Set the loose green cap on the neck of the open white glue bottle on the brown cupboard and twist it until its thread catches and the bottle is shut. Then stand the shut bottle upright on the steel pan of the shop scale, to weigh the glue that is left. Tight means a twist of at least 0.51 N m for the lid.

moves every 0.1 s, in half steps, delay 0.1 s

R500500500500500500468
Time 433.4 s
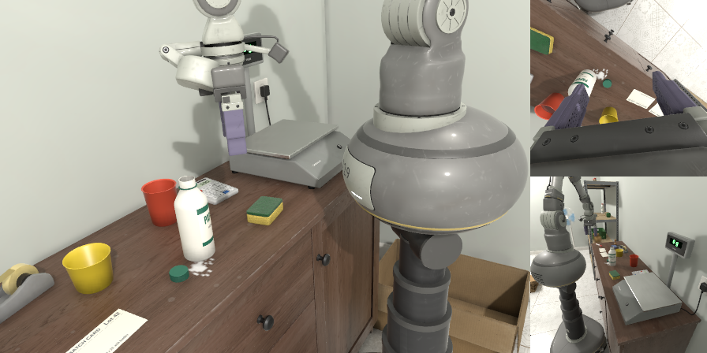C523 R481555419500600500517500401094e531428429

R489508504500496500500
R472522509500488500500
R443542516500482500500
R416564524500478500500
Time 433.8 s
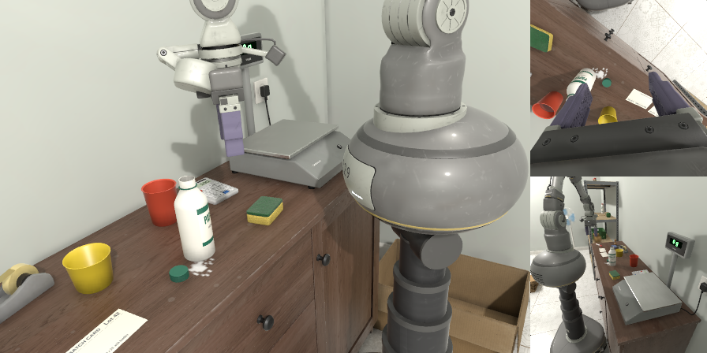C523 R478557420500600500521500402063e527430429

R396580529500476500500
R390590531500476500500
R391600533499476502500
R400608532499476502500
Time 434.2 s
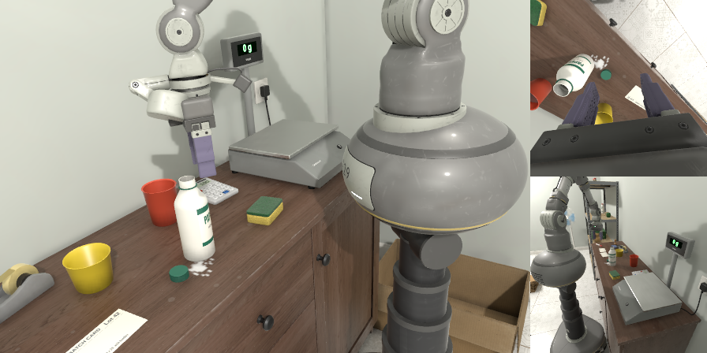C523 R464568424501600500532500405062e513438429

R410618532499476502500
R421626531500476503500
R433632528500476503500
R447638524500476503500
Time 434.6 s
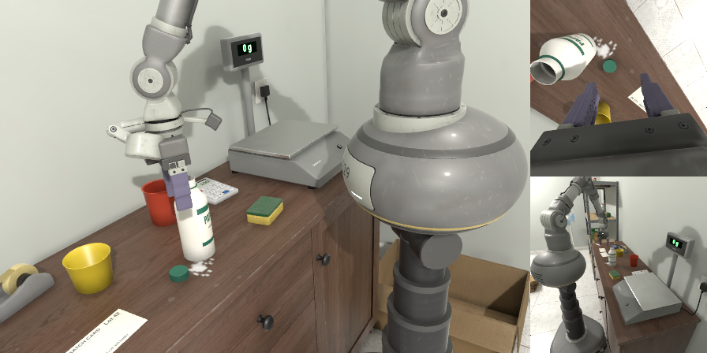C523 R448589429501600500545500411062e493459433

R462636521499480502500
R476626517
R487606513
R495584509
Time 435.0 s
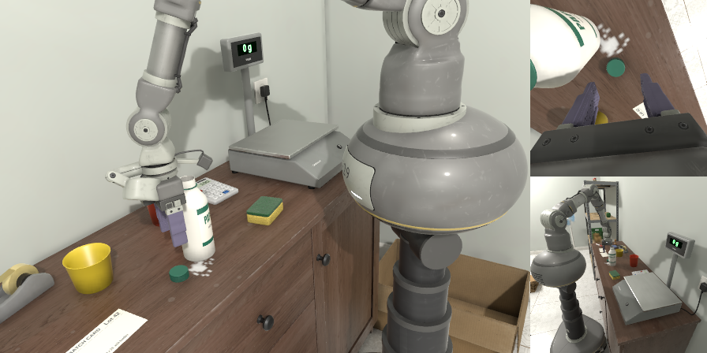C523 R443609432501600500553499415062e483476435

R498558506
hold
hold
hold
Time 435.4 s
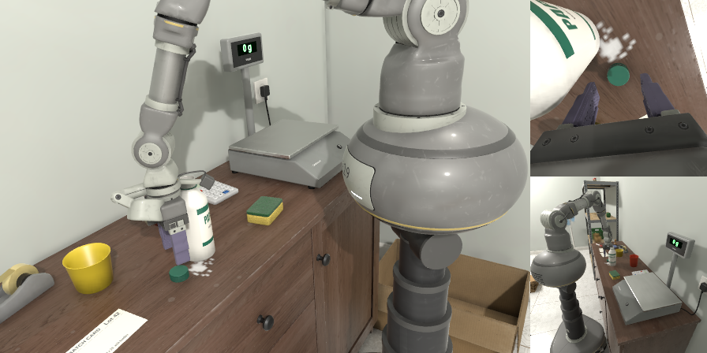C523 R443616433501600500553500415062e481482436

hold
R502504501500500500492
R500520500
R500540500
R498556499
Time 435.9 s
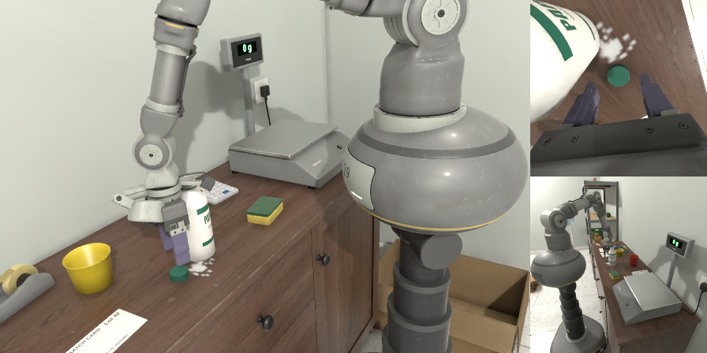C523 R443617433500600500553500415062e480483436

R497560500
R497550500
R499536502
R500522500
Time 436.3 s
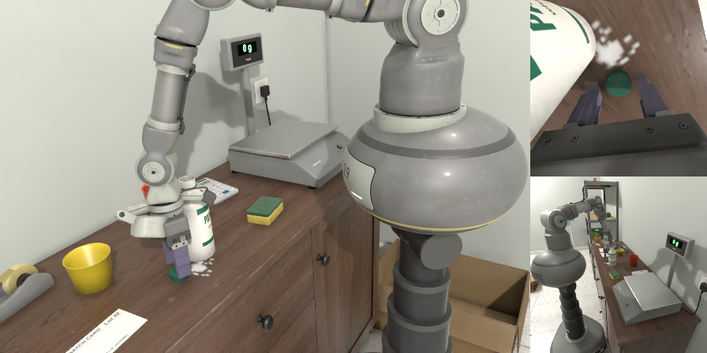C523 R443626433501600500553500415054e478490436

R500512500
hold
hold
hold
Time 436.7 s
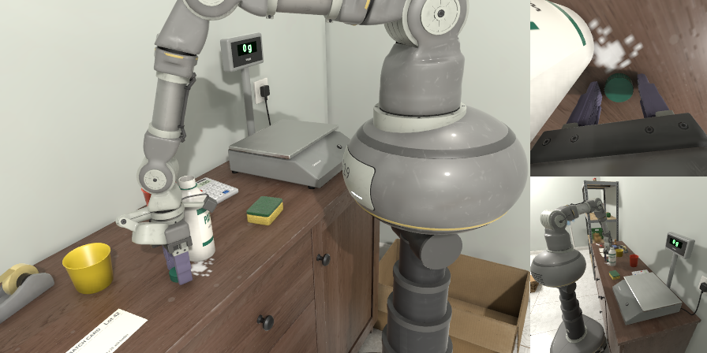C523 R443629433500600500553500415054e478493436

R500500500500500500460
R500500500500500500460
R500500500500500500460
hold
R500498500500500500461
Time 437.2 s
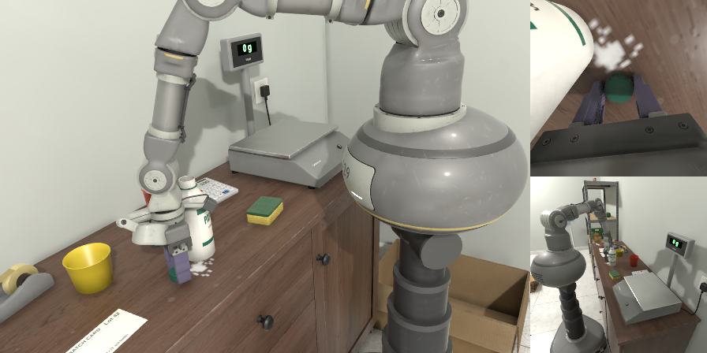C523 R442629433500600500553500415039e478493436

hold
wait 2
R500476500
R501452498
R500418500
